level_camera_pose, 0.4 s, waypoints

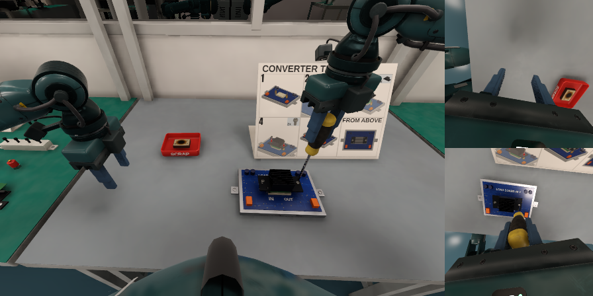R 201 234 295, 1 100 0, 95 -1 31, 29. L -245 328 269, 0 100 0, 4 0 100, 56. Base. Head 0 43. Camera 1249, 0 68 73, 100 0 0
R550559324501600500595499531029 L439582317500600500504500600056 B500500500 E500500

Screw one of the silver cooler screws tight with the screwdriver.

R550559323501600500530500595000
